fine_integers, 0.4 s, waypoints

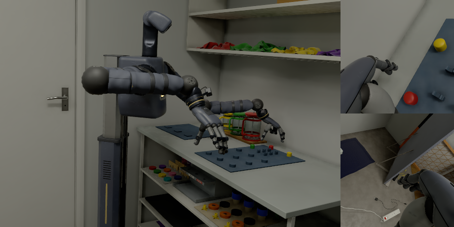R 400 -441 240, 0 0 -100, 87 -50 0, 96, tips 15 -12 123, 21 106 124, 4 106 125, -13 107 122, -28 104 102. L 679 473 65, 0 0 -100, -99 -17 0, 96, tips 15 12 123, 24 -106 124, 6 -106 125, -10 -40 66, -22 -39 60. Base. Camera 496 -1617 565, -20 96 -19, 98 21 5
39964,-44065,23970,-27169,-15737,66,9600,1495,-1204,12306,2111,10565,12424,395,10633,12532,-1254,10668,12163,-2815,10436,10223,67916,47294,6500,23999,-20231,17,9600,1473,1226,12297,2378,-10596,12421,609,-10635,12544,-993,-3991,6569,-2155,-3891,5970,0,0,0

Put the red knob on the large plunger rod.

39904,-43996,23949,-27245,-15623,74,9600,1492,-1200,12307,2112,10562,12425,393,10631,12533,-1256,10666,12164,-2816,10434,10224,67837,47307,5711,24013,-20262,62,9109,1473,326,12397,2378,-9395,12521,609,-9735,12544,-1001,-3977,6600,-2136,-3892,5982,-1,1,2
